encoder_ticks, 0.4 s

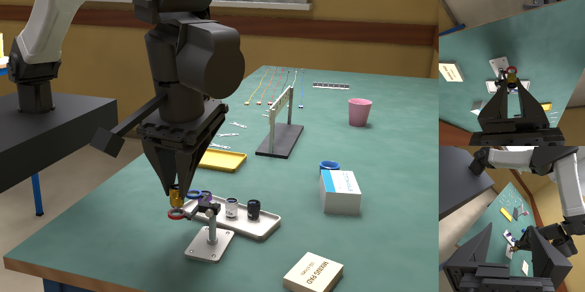R joints 12 1 152 -27 17 102, 279 -73 236, 2 99 -16, 72 10 69, 75. L joints 30 50 60 76 104 113, 462 67 98, 4 26 -97, -99 14 0, 19. Camera 682 -430 360, -29 89 -35, 95 32 2
2188,2056,3772,1737,2236,3206,75,2393,2612,2726,2918,3231,3336,19

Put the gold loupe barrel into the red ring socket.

2188,2056,3772,1737,2236,3206,75,2393,2616,2727,2916,3229,3335,17
